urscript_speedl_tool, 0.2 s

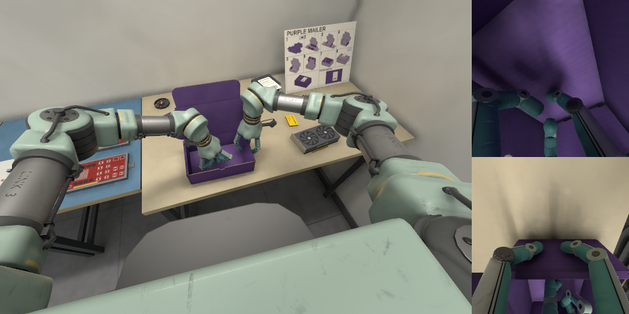R 46 582 455, -6 100 -2, -27 -3 -96, 34, tips 0 -23 146, 22 16 147, -22 12 151. L -72 610 401, 25 97 7, -23 -2 97, 10, tips 0 -1 146, 16 -10 109, -17 -9 108. Base. Head -13 55. Camera 628, 0 82 57, 100 0 0

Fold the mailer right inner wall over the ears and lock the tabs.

speedl(in_tool([0.003, 0.001, 0.026, 0.09, 0.23, 0.00]), a=5) # right
rq_move(201) # right
set_thumb([0.000, 0.000, 0.000]) # right
set_index([0.000, 0.000, 0.000]) # right
set_middle([0.000, 0.000, 0.000]) # right
speedl(in_tool([-0.001, 0.000, 0.000, 0.00, 0.00, 0.00]), a=5) # left
rq_move(224) # left
set_thumb([0.000, 0.000, 0.000]) # left
set_index([0.000, 0.000, 0.000]) # left
set_middle([0.000, 0.000, 0.000]) # left
set_base([0.000, 0.000, 0.00])
set_head([0.00, 0.00])
